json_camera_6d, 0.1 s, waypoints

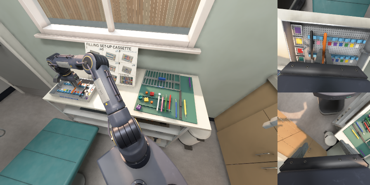R 450 140 286, 0 62 78, -62 -61 49, 110. L -480 -48 755, 0 62 79, -98 -15 12, 9. Base. Head 52 52. Camera 621, 0 -62 -79
{"right": {"position": [0.450, 0.140, 0.286], "rotation": [-0.783, 0.487, -0.387, -0.622, -0.615, 0.485], "gripper": 0.110}, "left": {"position": [-0.480, -0.048, 0.755], "rotation": [-0.195, 0.771, -0.606, -0.981, -0.150, 0.124], "gripper": 0.009}, "base": [0.000, 0.000, 0.000], "head": [0.899, 0.901]}

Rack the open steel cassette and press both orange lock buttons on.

{"right": {"position": [0.451, 0.140, 0.286], "rotation": [-0.783, 0.487, -0.386, -0.622, -0.615, 0.485], "gripper": 0.110}, "left": {"position": [-0.480, -0.042, 0.763], "rotation": [-0.194, 0.772, -0.605, -0.981, -0.154, 0.119], "gripper": 0.007}, "base": [0.000, 0.000, 0.000], "head": [0.896, 0.901]}
